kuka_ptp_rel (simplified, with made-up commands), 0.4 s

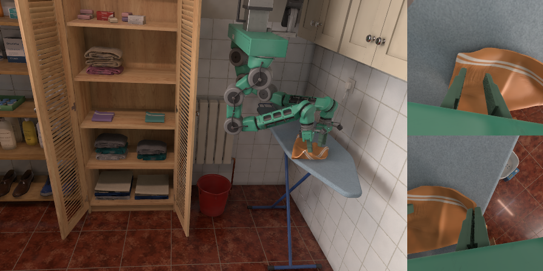R joints 18 -46 37 125 39 -124 -126, 300 -349 945, 26 -15 -95, -50 -87 0, 2. L joints -46 23 42 35 39 -116 -147, 430 -217 921, 6 -7 -100, -79 -62 0, 36. Torso joints 418. Base. Camera -449 -1680 1705, 11 89 -44, 99 -9 6

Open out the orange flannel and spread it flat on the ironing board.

R: PTP_REL {A1 -0.05, A2 -0.09, A3 -0.03, A4 0.08, A5 -0.01, A6 0.01, A7 0.04}
R: GRIP(0.0)
L: PTP_REL {A1 0.27, A2 12.23, A3 -8.63, A4 -8.13, A5 -5.78, A6 1.00, A7 -1.20}
